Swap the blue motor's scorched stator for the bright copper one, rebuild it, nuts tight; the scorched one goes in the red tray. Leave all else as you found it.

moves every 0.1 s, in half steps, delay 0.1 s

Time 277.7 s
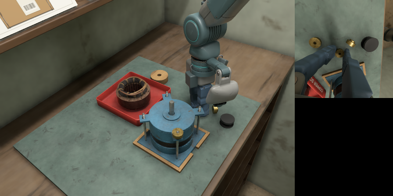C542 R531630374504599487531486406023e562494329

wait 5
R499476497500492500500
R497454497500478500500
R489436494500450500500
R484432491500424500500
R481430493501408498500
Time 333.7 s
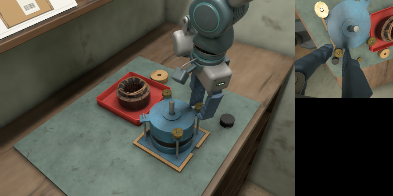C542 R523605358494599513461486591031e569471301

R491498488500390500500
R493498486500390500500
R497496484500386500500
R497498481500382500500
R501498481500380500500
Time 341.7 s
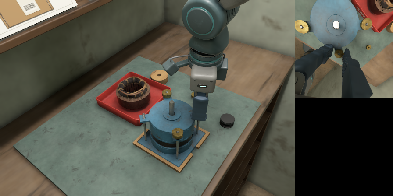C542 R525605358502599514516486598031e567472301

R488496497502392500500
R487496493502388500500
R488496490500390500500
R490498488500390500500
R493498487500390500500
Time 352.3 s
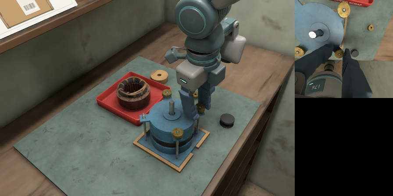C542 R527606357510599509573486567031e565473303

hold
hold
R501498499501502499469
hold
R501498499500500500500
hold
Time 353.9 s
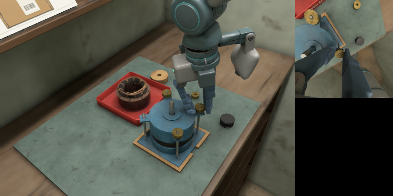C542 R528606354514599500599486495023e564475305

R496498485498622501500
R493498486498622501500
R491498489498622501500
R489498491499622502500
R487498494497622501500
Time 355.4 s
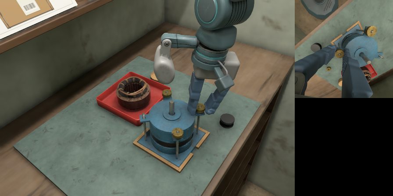C542 R521606354487599501402487512023e570472304

R508496512501610504500
R511496510502610503500
R512496508501610502500
R514496505502610501500
R514498503502614501500
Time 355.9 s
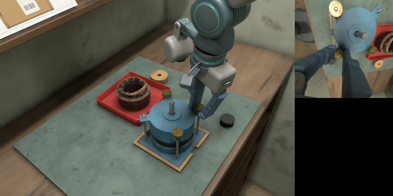C542 R523606357494599512455487589023e569471302

R516498500502618501500
R514498499502592500500
R508498497502546500500
hold
hold
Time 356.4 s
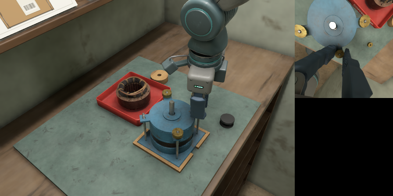C542 R526606357505599513533486593023e567472302

R504498499502500499510
R504498499502500499508
hold
hold
R500500496500498500500
R497498497500480500500
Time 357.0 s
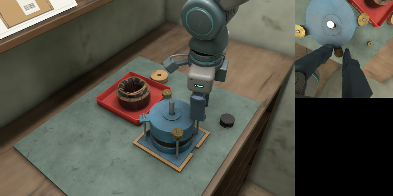C542 R526606358505599513534486593031e567472302

R494498500500450500500
R492498501502420499500
R492498500502398500500
R492498494502390500500
R489496492502388500500
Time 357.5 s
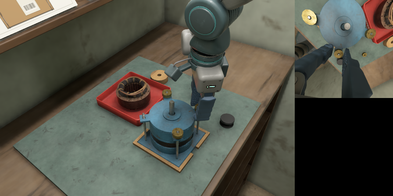C542 R524606358498599514485486598031e568472301

R489496490500390500500
R491496488500390500500
R492498488500390500500
R495498484502386499500
R497498481502380499500
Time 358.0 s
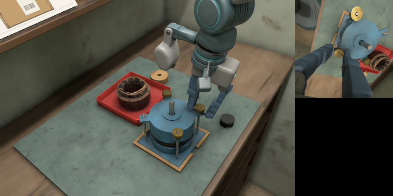C542 R521606356488599506411486543031e570471303

R501496481500378500500
R505498484500380500500
R509498483500380500500
R510498485500378500500
R513498487501378498500
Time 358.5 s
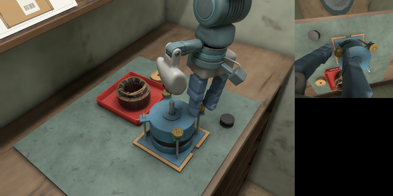C542 R521606352488599493418486444031e569473305

R516498490501380499500
R516498492501380497500
R518498496499380498500
R516498500500380498500
R518498501500380500500
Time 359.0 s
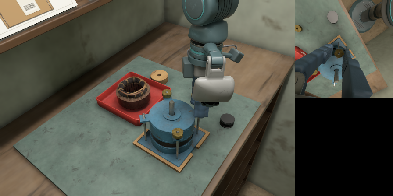C542 R525606350501599486509486401031e567475307

R513498504500380500500
R512498507501380498500
R509498511501380498500
R506498511502380499500
R503498512502380499500
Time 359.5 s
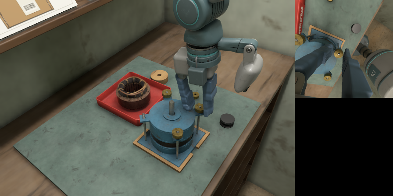C542 R528606353513599494590486459031e565475306

R501498512502378500500
R498498510502378500500
R494500509502390500500
R497500503503432499500
R501500498501474498500
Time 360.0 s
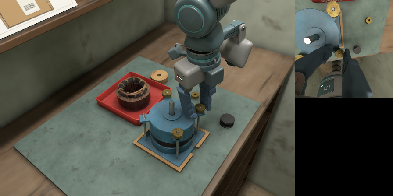C542 R527606356511599508581487557031e565473303

hold
hold
R503500497501502501469
hold
hold
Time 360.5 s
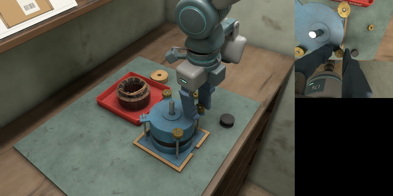C542 R527606356510599509574486566031e565473303

hold
R503498497500506500500
R504500496500526500500
R507500492500552500500
R506500489500582500500
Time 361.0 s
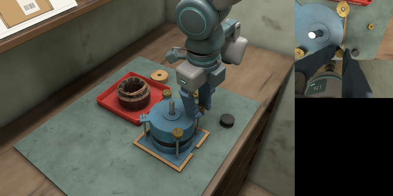C542 R527606356511599509578486561023e565473303

R507500485499604502500
R504500484499614502500
R503500484500616502500
R500500484500616500500
R497500486498616500500
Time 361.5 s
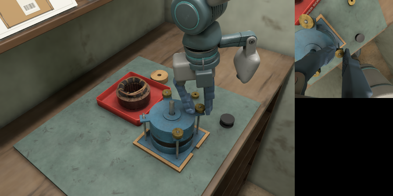C542 R528606353513599498597487482023e564475305

R495500487498618501500
R492500488498618501500
R491500492499618501500
R490500493499616502500
R489500496499616502500
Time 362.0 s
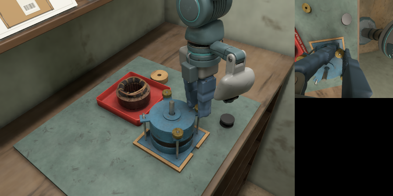C542 R526606351505599487537486408023e566475307

R488500498500618500500
R490500502498620500500
R491500504498620502500
R492500506499618503500
R494500509498620501500
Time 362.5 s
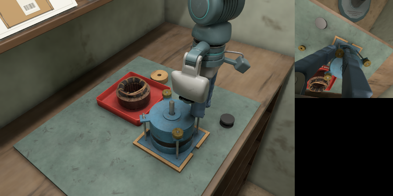C542 R523606351492599489443487419023e569474306

R496500510499620501500
R498500511498610503500
R500500506499570504500
R502500502500530502500
R502500498
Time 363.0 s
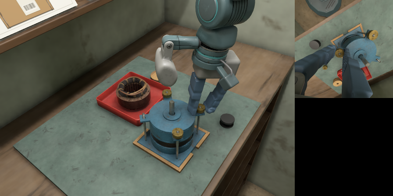C542 R521606354486599499401486492023e570472304

hold
hold
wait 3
R502500500500532502500
R502500504500556502500
R502500502500548502500
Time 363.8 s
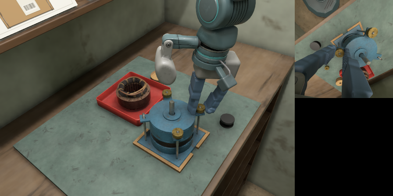C542 R521606354486599501401486500024e570472304

R502500500500524502500
hold
hold
hold
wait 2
R502500498500500500510
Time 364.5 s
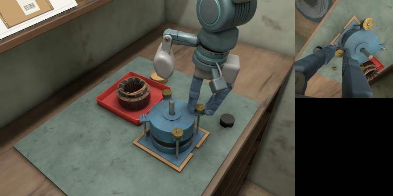C542 R521606355486599504403486521023e570472303

R502500498500500500508
hold
hold
hold
hold
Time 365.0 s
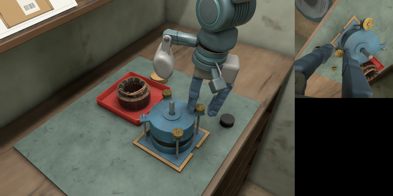C542 R521606355486599504403486521031e570472303

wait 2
R502480500500498500500
R501464506500488500500
R505458523500454500500
R512468539500420500500
R517482553500400500500
R520492556500394498500
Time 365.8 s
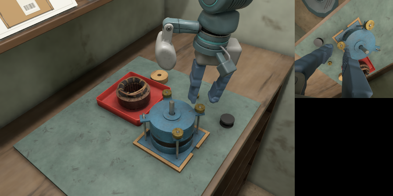C542 R522599359486599499401486492031e572471304

R521500555500394498500
R520506551501394498500
R519516549500394500500
R517524544501394499500
R517534541502394499500
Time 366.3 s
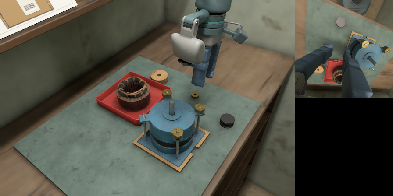C542 R526600373492599488447486416031e570479317

R516540539502394499500
R516544540502394500500
R514546540502394500500
R516548537502396500500
R514550535503404499500
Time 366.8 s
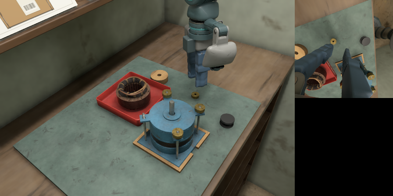C542 R530611385505599487536486408031e565490327

R510554525503434499500
R505552510501466498500
R503534500500488500500
R502510499
R502498499
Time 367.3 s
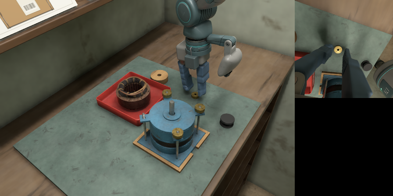C542 R532624390511599490576486437031e562499333

R500496497503500500500
R500498497
hold
hold
hold
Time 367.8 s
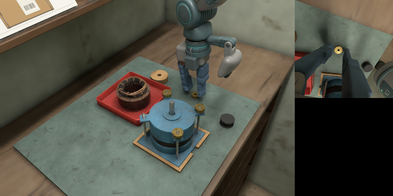C542 R532624390511599492577486437031e562498333

hold
R503496497
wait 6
R500510497
R499522498
R499528498
R499520498500500500500
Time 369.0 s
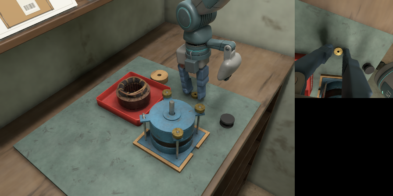C542 R532627390511599491577486437031e561500334

R500510497
hold
hold
R502498499500500500469
hold
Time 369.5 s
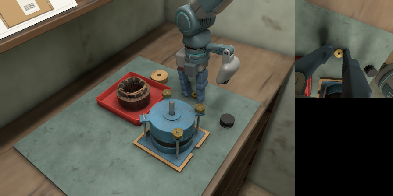C542 R532629390511599491577486437031e561502335

hold
hold
hold
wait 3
R498476494500496500500
R493450488500488500500
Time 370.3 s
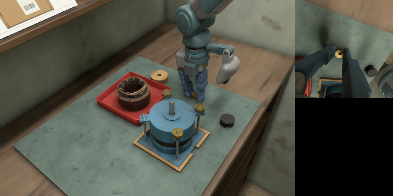C542 R532630391511599491576486437023e561502335

R480424475500470500500
R469412460500452500500
R459402450500440500500
R455398447500434500500
R454398445500432500500
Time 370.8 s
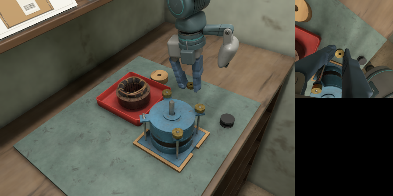C542 R526612384513599495592486463023e560490325

R451404443499432498500
R442422434500432498500
R432444424500430500500
R424468414500430500500
R424488411500432500500
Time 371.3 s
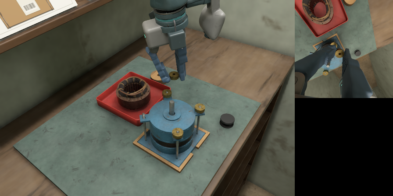C542 R512591368514599504596486523023e559479307

R431514421500436500500
R446534439499438502500
R469546463499448502500
R487546481499462502500
R496528493499480501500
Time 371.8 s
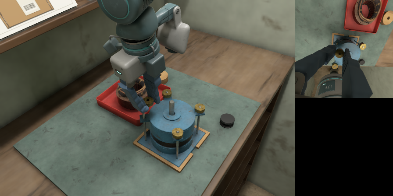C542 R496596352510599510570485570023e553478299

hold
hold
R503496497
hold
hold
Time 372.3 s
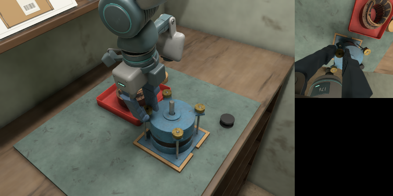C542 R496600351509599510563486576023e552479300

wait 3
R491500505
R482504513
R485508510
R495508504
R502506499
